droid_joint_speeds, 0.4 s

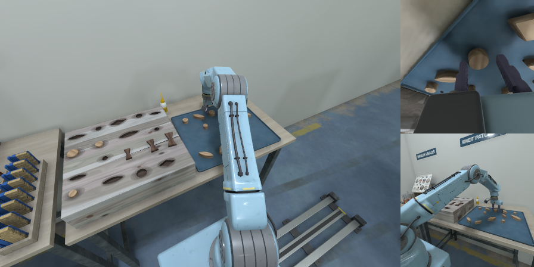R joints 24 57 6 61 -26 73 -9, 682 -241 31, 1 0 -100, -50 -87 0, 48. Torso joints 399. Base. Camera 13 148 629, 63 -32 -71, -45 -89 0

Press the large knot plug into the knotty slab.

[0.01, 0.00, -0.01, 0.00, 0.01, 0.00, 0.01, 0.88, 0.000, 0.000, 0.000, 0.000]
